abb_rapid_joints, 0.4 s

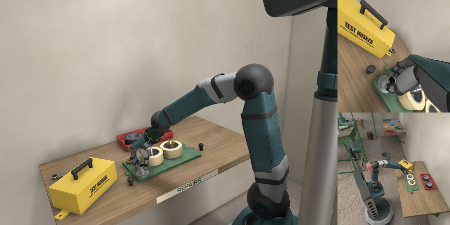R joints 3 3 120 20 0, 548 -7 905, 0 0 -100, 100 -5 0, 22, tips 15 27 124, 24 63 125, 7 65 126. Torso joints 456. Base. Camera -68 630 1434, 55 -76 -34, -82 -56 -7
MoveAbsJ [2.6,3.4,119.9,19.7,0.0], vmax, fine, tool0;
g_MoveTo 22.1;
Set_thumb [15.5,26.7,124.2];
Set_index [24.3,62.6,125.3];
Set_middle [6.6,65.1,125.5];
Set_torso [456.3];
Set_base [0.0,0.0,0.0];

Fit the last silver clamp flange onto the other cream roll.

MoveAbsJ [2.5,2.4,118.8,21.7,0.1], vmax, fine, tool0;
g_MoveTo 7.4;
Set_thumb [17.0,41.1,120.7];
Set_index [22.3,55.5,123.3];
Set_middle [5.6,58.0,122.3];
